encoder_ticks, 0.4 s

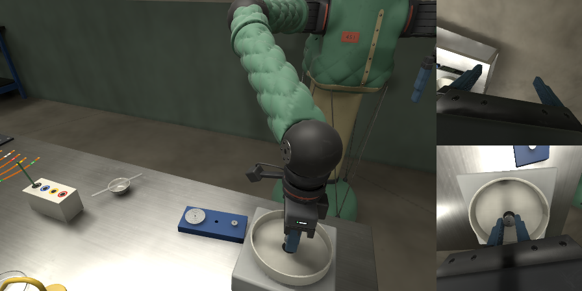R joints 98 20 -120 51 -66 74 113, 1052 -226 94, 0 0 -100, -100 -4 0, 24. L joints 99 34 -87 101 99 -97 68, 772 67 298, 0 0 -100, 0 100 0, 110. Torso joints 675. Camera 1417 -276 524, -82 -21 -53, -25 97 -1
3167,2280,682,2627,1292,2892,3334,24,3177,2431,1060,3192,3169,950,2817,110,675

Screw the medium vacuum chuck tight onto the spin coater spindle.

3190,2266,619,2624,1353,2870,3895,17,3177,2431,1061,3192,3170,949,2817,110,674
